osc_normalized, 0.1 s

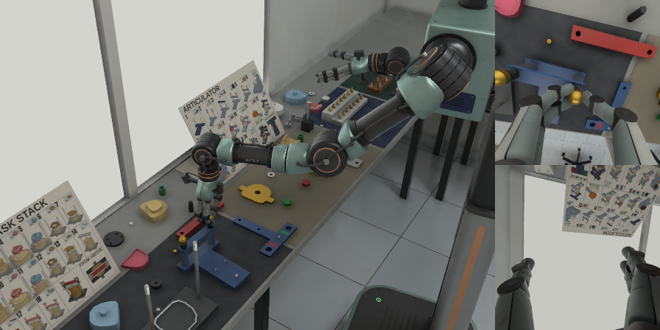R 475 -244 1134, 97 4 -25, -7 99 -12, 126, tips 0 -75 146, 12 74 147, -12 74 147. L 597 383 919, 0 0 -100, -5 -100 0, 9, tips 0 14 145, 12 -13 146, -12 -13 146. Base. Camera -12 1476 2019, 33 -73 -59, -91 -41 0

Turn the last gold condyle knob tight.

[0.000, 0.000, 0.000, 0.000, 0.000, 0.000, -1.00, 0.000, 0.000, 0.000, 0.000, 0.000, 0.000, 0.000, 0.000, 0.000, -0.003, 0.000, 0.000, 0.000, 0.001, -0.328, 1.00, 0.000, 0.000, 0.000, 0.000, 0.000, 0.000, 0.000, 0.000, 0.000, 0.000, 0.000, 0.000]
